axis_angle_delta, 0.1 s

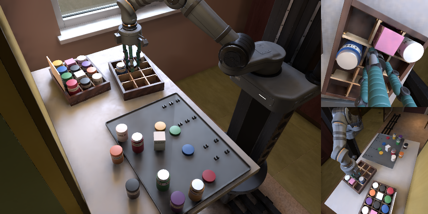R 435 -428 65, 1 0 -100, -53 -85 -1, 43. Camera 853 464 779, -38 -58 -72, -84 53 2

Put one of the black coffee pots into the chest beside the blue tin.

position: 0.0 0.0 -0.1; rotation: 0.58 0.82 -0.01 0.4; gripper: 5.8
